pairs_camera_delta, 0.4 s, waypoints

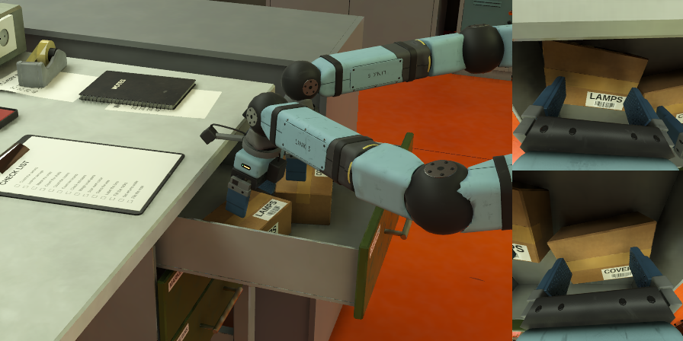R 83 -16 1684, -1 89 46, 12 -46 88, 94. L -9 46 1553, -18 83 54, 50 -39 77, 94. Camera 855, 1 -89 -46

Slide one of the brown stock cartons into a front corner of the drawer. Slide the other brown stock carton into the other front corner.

R: position x=+0 y=+0 z=+0 | L: position x=-10 y=-2 z=+7 rotation rx=+2.4 ry=-1.7 rz=+3.4
